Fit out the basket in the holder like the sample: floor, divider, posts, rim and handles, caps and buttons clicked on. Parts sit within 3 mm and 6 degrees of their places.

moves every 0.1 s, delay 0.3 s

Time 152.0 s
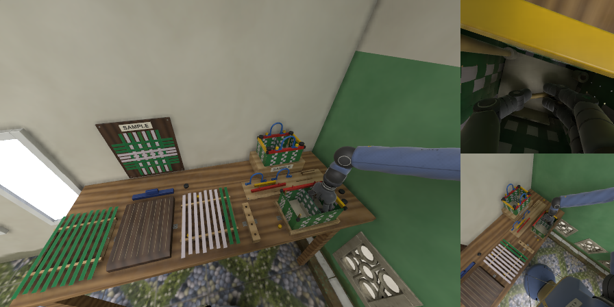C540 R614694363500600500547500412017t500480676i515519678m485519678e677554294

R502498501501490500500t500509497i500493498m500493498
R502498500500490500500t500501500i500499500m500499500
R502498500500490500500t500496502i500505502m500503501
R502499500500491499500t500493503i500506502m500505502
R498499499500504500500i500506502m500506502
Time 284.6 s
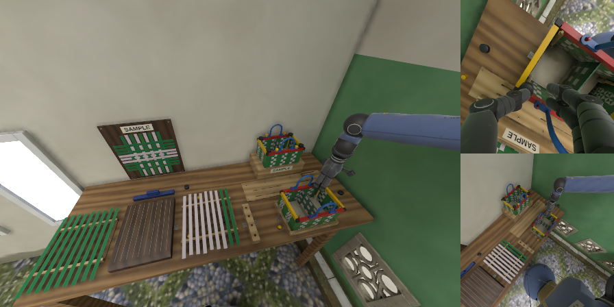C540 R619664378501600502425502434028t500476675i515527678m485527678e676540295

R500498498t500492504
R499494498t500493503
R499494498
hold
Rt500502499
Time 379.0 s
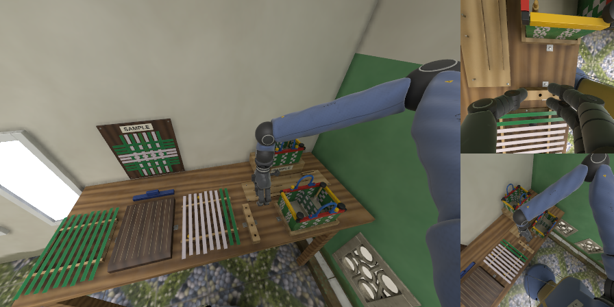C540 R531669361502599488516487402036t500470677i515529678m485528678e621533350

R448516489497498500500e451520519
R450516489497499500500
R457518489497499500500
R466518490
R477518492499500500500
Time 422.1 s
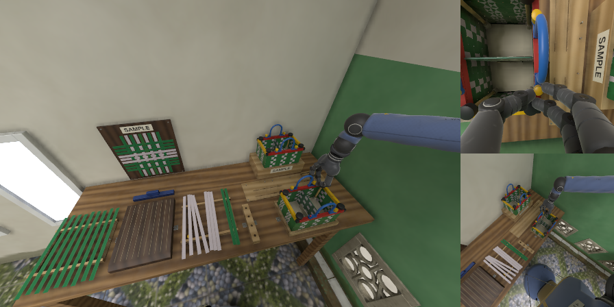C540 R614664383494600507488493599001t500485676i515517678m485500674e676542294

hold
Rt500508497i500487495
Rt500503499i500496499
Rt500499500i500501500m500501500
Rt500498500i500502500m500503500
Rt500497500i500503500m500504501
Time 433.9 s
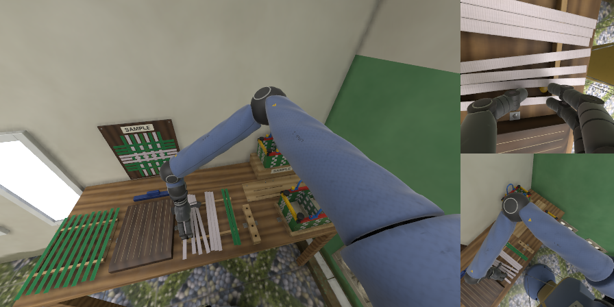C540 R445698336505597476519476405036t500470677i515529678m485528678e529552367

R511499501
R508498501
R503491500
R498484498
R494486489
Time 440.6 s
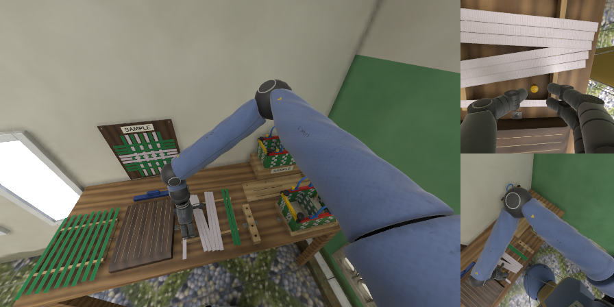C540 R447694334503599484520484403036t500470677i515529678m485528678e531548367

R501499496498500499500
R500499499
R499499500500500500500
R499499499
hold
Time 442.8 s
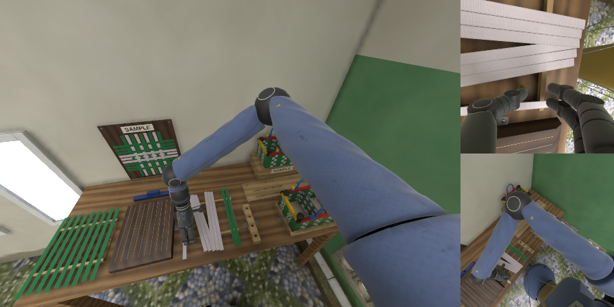C540 R448697330505597477519476405036t500470677i515529678m485528678e531553367

hold
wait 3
R500500499
R500501499
hold
hold
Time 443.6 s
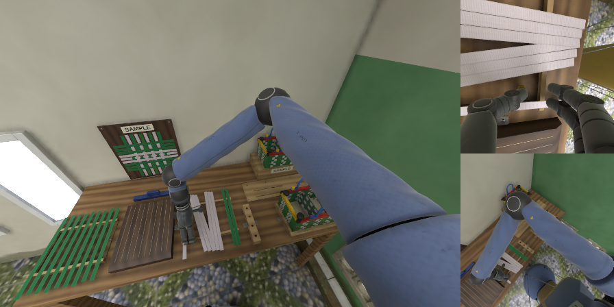C540 R448697330505597477519476405036t500470677i515529678m485528678e531553367

R501501502
R502501504
R503500506
R504500507t500497501
R504500508
R504499507
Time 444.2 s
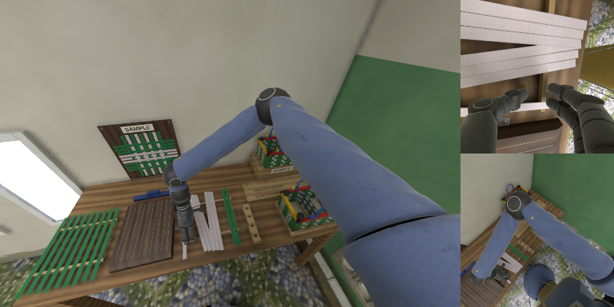C540 R448698331505597477520476405034t500472676i515529678m485528678e532553368

R501494505501500500500t500496501
R498490503503500500500
R495492505508500501500t500499500
R493497508514500503500t500501500
R492501509515500504500
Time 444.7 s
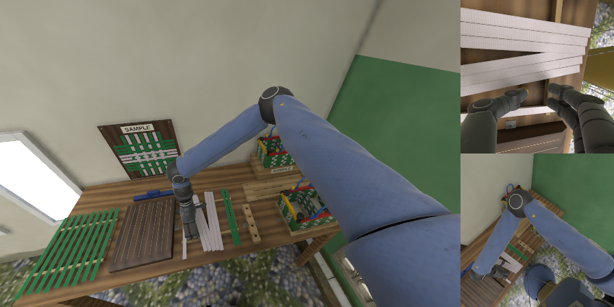C540 R450696335505597478519477405037t500469677i515529678m485528678e534550368

R493502507513500503500
R496501504508500501500
hold
hold
hold
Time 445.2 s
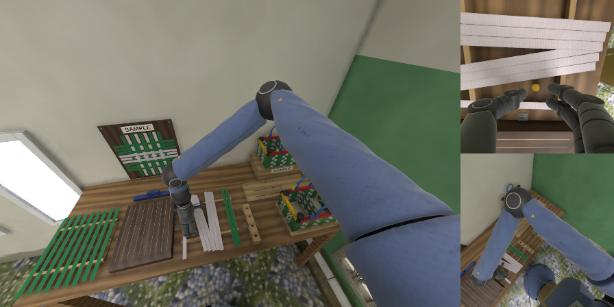C540 R447696340500600499520499402037t500469677i515529678m485528678e530547367

R499500499t500506500i500494500m500495500
R499501498
R499503497t500506500m500495500
R498503497500500501500t500502499i500498499m500499499
R498503497t500507498i500495499m500495499
R499504498t500503499i500498500m500498500e503509501
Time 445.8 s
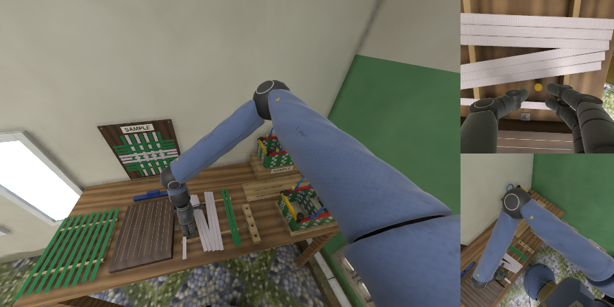C540 R447696340500600500520500402029t500473677i515525678m485526678e529547367

R499505499t500508498i500494499m500495499e507516502
R499505500t500498501i500501501m500500501e507519503
R500505499e505517502
R499504499e504511501
R500505499
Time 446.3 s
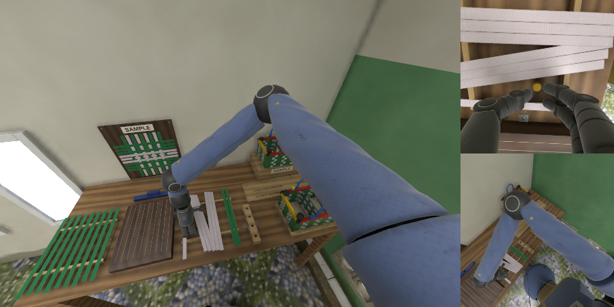C540 R446699340500600500520500402016t500481675i515519678m485520677e531553367

R500505499
R499504499
R499503499
R499502499
R500502500
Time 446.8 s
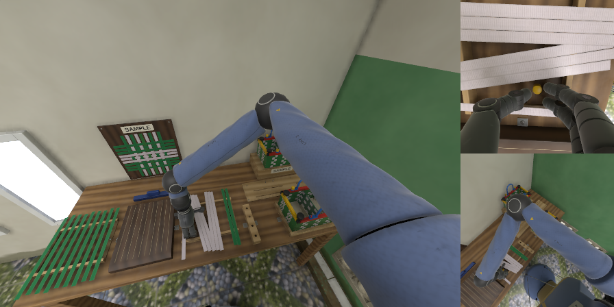C540 R446702340500600500520500402021t500477677i515521678m485522678e532557368

R500499499
R500499499
hold
hold
hold
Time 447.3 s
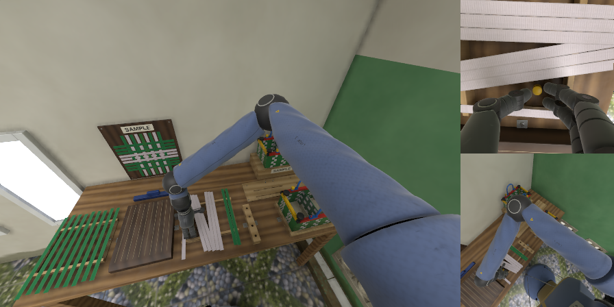C540 R446703340500600500520500402021t500478676i515521678m485522678e532558368

Ri500500499
Rt500504500i500495500m500495500
R499499500t500505500i500494500
Rt500505500i500495500m500494500
Rt500505500i500494500m500494500
Rt500501500i500499500m500495500
Rm500494500
Rt500499499m500494499
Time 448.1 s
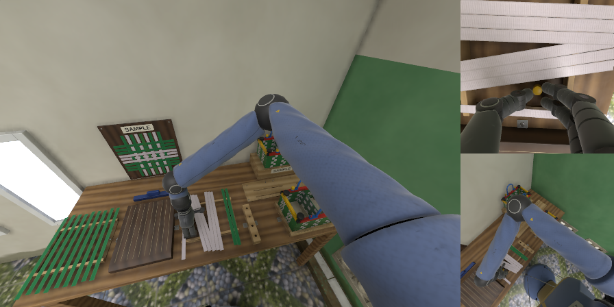C540 R446703340500600500520500402012t500482677i515517678m485516678e532558367

Rm500494500
Rt500505499i500496499m500498499
Rt500510497i500492497m500496498
Rt500515494i500488495m500493495
Rt500514494i500487495m500493496
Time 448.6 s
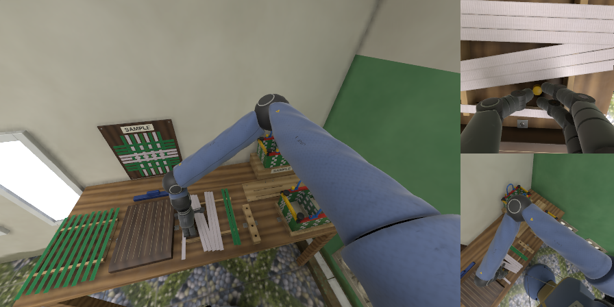C540 R446703340500600500520500402009t500481676i515517679m485508678e532558367

Ri500485494m500494497
Rt500511496
R500498499t500510496i500484494
R500492499m500499500
R499485499
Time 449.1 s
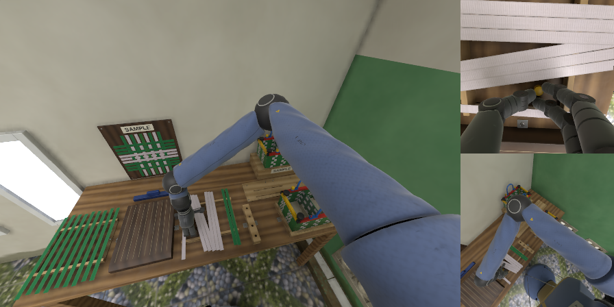C540 R446703340500600500520500402001t500486675i515517679m485502674e532558367

R499480499
R500479498
R500486499
R499494499
hold
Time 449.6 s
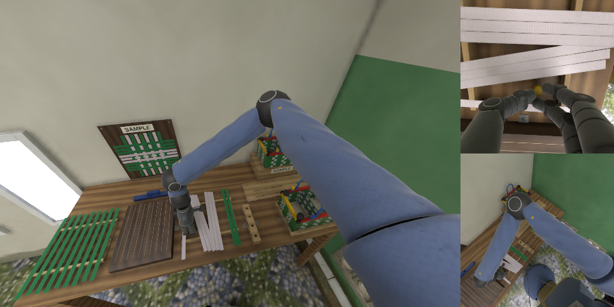C540 R446698340499600500520500402000t500486675i515517679m485501674e533554368

hold
hold
hold
hold
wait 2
R507491499
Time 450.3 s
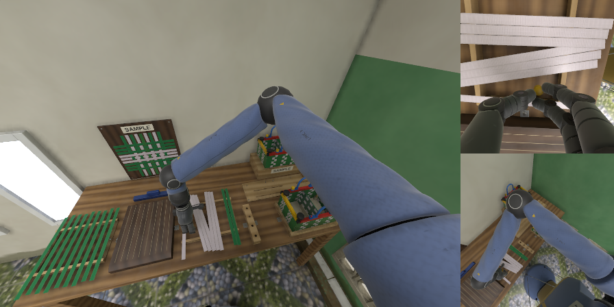C540 R446694340499600500520500402000t500486675i515517679m485501674e533552368

R516484499
R531481499e528482502
R543482499500500499500
R551483498t500510496i500483493
R552485498499500499500
R553486498e551485498
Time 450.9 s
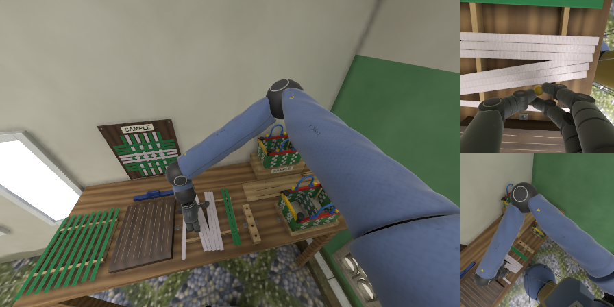C540 R455689339500600500520500402000t500486675i515517679m485501674e540547368

R551486499499500499500e551484496
R551485499499500498500e551483494
R551486498e552485492
R551486498e552485489
R551485499499501499500e554485486
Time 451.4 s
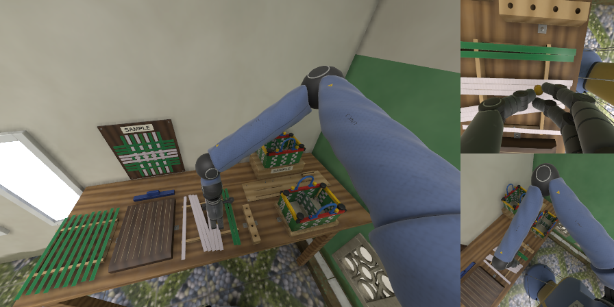C540 R483681339500600499520499402000t500486675i515517679m485501674e565538368

R552486499e555485483
R552485499499500498500
R551486498
R550485498499500498500
R551486498e555487472
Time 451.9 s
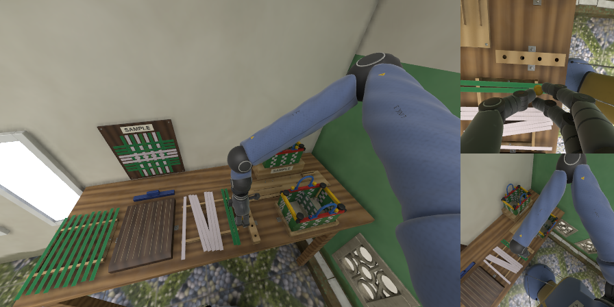C540 R513673338502600498519498402000t500486675i515517679m485501674e598528359

R551485499e554486468
R552485499499500499500e554488464
R552485499e556490460
R552485498499500498500e553491459
R551485498e550492457
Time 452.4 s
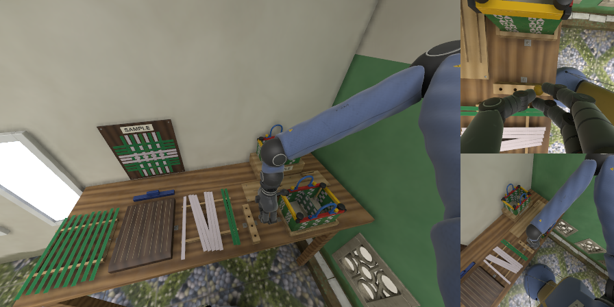C540 R540666337503600497519497402000t500486675i515517679m485501674e627521343

R550485499e549495454
R550486499t500509497i500482493e546497452
R549488498499500498500
R546490498
R537497499e536521462
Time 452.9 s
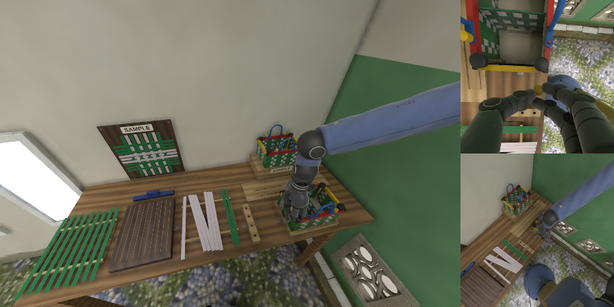C540 R565660337504600496520496402000t500486675i515517679m485501674e648517325

R528505500e532535470
R516512500e522537483
R506513499e510525494
R500508499
hold
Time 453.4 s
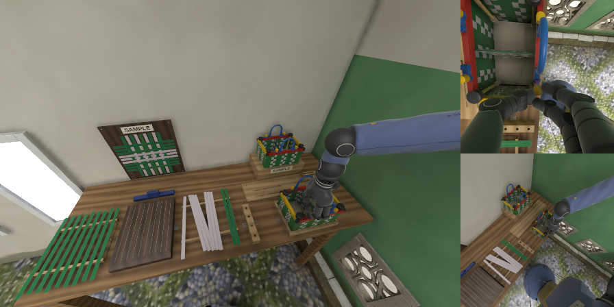C540 R585659337504600495519495402001t500485676i515516678m485501674e667524303

R498498499
hold
hold
hold
hold
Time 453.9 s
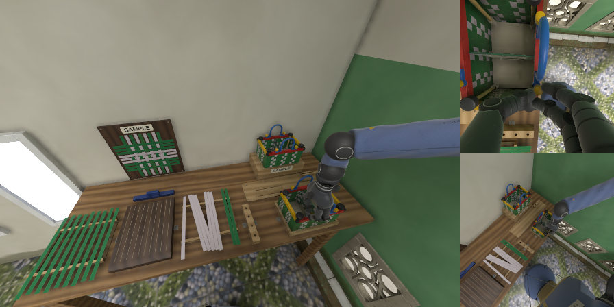C540 R586662336505600495519494402001t500485676i515516678m485501674e670530302

hold
R498498499
hold
hold
hold
R499500500
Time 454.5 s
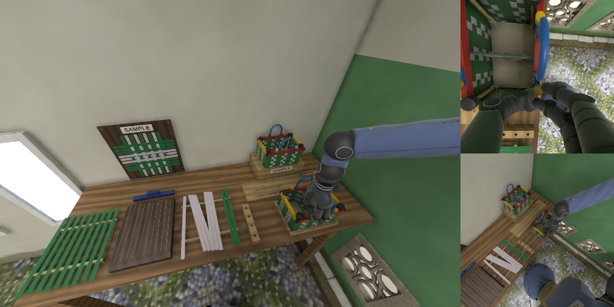C540 R586662337505600495519494402001t500485676i515516678m485501674e669530303

R500501501
R500502501
R500501500
R499501499
R499501499
R499502499
R499502499
